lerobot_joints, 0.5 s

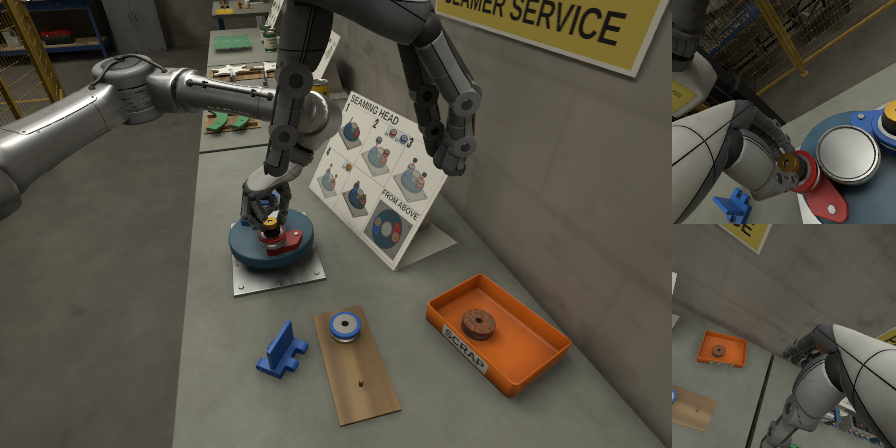R joints 120 28 -65 65 -99 97 -118, 602 116 1332, 0 0 -100, 100 0 0, 104, tips 9 -10 133, 25 112 135, 7 113 135, -11 113 131. L joints 62 85 -59 99 124 -112 -129, 474 492 1003, 0 -1 -100, 95 31 0, 21, tips 15 -31 134, 26 -68 136, 7 -69 135, -11 -46 61. Torso joints 711. Camera 566 -138 1457, 5 80 -60, 100 -8 -2
{"right_j1.pos": 120.4, "right_j2.pos": 28.0, "right_j3.pos": -65.2, "right_j4.pos": 65.2, "right_j5.pos": -98.8, "right_j6.pos": 96.8, "right_j7.pos": -117.6, "right_grip.pos": 100, "right_thumb_x.pos": 8.8, "right_thumb_y.pos": -10.0, "right_thumb_z.pos": 133.1, "right_index_x.pos": 24.9, "right_index_y.pos": 112.2, "right_index_z.pos": 134.9, "right_middle_x.pos": 6.5, "right_middle_y.pos": 112.7, "right_middle_z.pos": 135.3, "right_ring_x.pos": -11.4, "right_ring_y.pos": 113.1, "right_ring_z.pos": 131.4, "left_j1.pos": 62.0, "left_j2.pos": 85.4, "left_j3.pos": -59.2, "left_j4.pos": 99.1, "left_j5.pos": 124.0, "left_j6.pos": -112.5, "left_j7.pos": -128.8, "left_grip.pos": 20, "left_thumb_x.pos": 15.4, "left_thumb_y.pos": -31.1, "left_thumb_z.pos": 134.2, "left_index_x.pos": 26.2, "left_index_y.pos": -68.0, "left_index_z.pos": 135.7, "left_middle_x.pos": 6.9, "left_middle_y.pos": -68.6, "left_middle_z.pos": 135.0, "left_ring_x.pos": -10.7, "left_ring_y.pos": -46.0, "left_ring_z.pos": 60.5, "t1.pos": 710.5}

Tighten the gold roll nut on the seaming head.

{"right_j1.pos": 120.4, "right_j2.pos": 28.0, "right_j3.pos": -65.2, "right_j4.pos": 65.1, "right_j5.pos": -98.8, "right_j6.pos": 96.7, "right_j7.pos": -117.6, "right_grip.pos": 100, "right_thumb_x.pos": 8.8, "right_thumb_y.pos": -9.9, "right_thumb_z.pos": 133.1, "right_index_x.pos": 24.9, "right_index_y.pos": 112.2, "right_index_z.pos": 134.9, "right_middle_x.pos": 6.5, "right_middle_y.pos": 112.7, "right_middle_z.pos": 135.4, "right_ring_x.pos": -11.4, "right_ring_y.pos": 113.0, "right_ring_z.pos": 131.4, "left_j1.pos": 61.9, "left_j2.pos": 85.6, "left_j3.pos": -59.2, "left_j4.pos": 98.5, "left_j5.pos": 124.8, "left_j6.pos": -111.9, "left_j7.pos": -127.1, "left_grip.pos": 23, "left_thumb_x.pos": 15.3, "left_thumb_y.pos": -30.1, "left_thumb_z.pos": 134.3, "left_index_x.pos": 26.4, "left_index_y.pos": -69.5, "left_index_z.pos": 136.1, "left_middle_x.pos": 7.1, "left_middle_y.pos": -70.6, "left_middle_z.pos": 135.3, "left_ring_x.pos": -10.6, "left_ring_y.pos": -45.3, "left_ring_z.pos": 60.9, "t1.pos": 710.6}
